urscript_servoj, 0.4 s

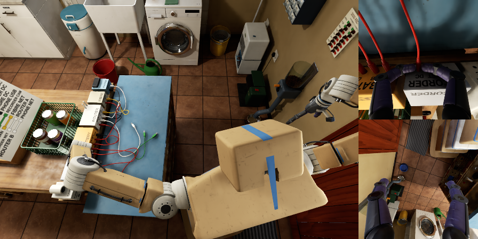R joints 11 131 7 129 -74 42 44, 228 -438 266, 0 0 -100, 0 100 0, 126, tips 0 -74 146, 0 74 147. L joints -49 123 -2 77 -37 18 90, 339 679 51, 7 22 -97, -95 31 0, 11, tips 0 15 130, 0 -13 130. Torso joints 566. Base. Camera -54 227 1077, 47 -9 -88, -24 -97 -3
servoj([0.1901, 2.2921, 0.1150, 2.2577, -1.2833, 0.7345, 0.7743]) # right
rq_move(0) # right
set_thumb([0.000, -0.074, 0.146]) # right
set_index([0.000, 0.074, 0.147]) # right
servoj([-0.8576, 2.1499, -0.0391, 1.3356, -0.6424, 0.3183, 1.5662]) # left
rq_move(233) # left
set_thumb([0.000, 0.015, 0.130]) # left
set_index([0.000, -0.013, 0.130]) # left
set_torso([0.566])
set_base([0.000, 0.000, 0.0000])

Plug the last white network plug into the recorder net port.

servoj([-0.5708, 2.1704, -0.1131, 1.5869, -0.7929, 0.2461, 1.6199]) # left
rq_move(210) # left
set_thumb([0.000, 0.020, 0.130]) # left
set_index([0.000, -0.019, 0.130]) # left
set_base([0.000, 0.000, 0.0002])
